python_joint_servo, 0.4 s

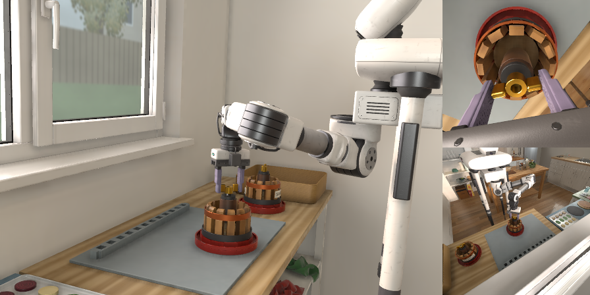R joints -67 104 81 131 74 87 -18, 593 -5 187, 0 0 -100, -73 -69 0, 60. Torso joints 666. Base. Camera 147 1206 494, 36 -92 -14, -93 -37 5
arm.servo_j([-1.165, 1.812, 1.420, 2.285, 1.292, 1.527, -0.320])
arm.gripper.move(0.060)
torso.move(0.666)
base.move(0.000, 0.000, 0.000)

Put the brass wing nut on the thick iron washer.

arm.servo_j([-1.157, 1.734, 1.387, 2.294, 1.337, 1.595, 0.415])
arm.gripper.move(0.050)
